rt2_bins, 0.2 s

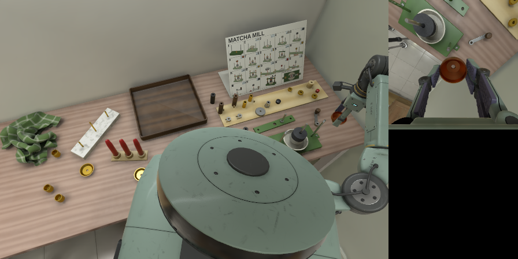R 576 -403 187, 0 -1 -100, 89 -45 0, 51. Base. Camera 10 53 941, 50 8 -86, 14 -99 -1

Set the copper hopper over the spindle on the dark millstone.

0 113 156 137 127 127 113 152 128 128 128
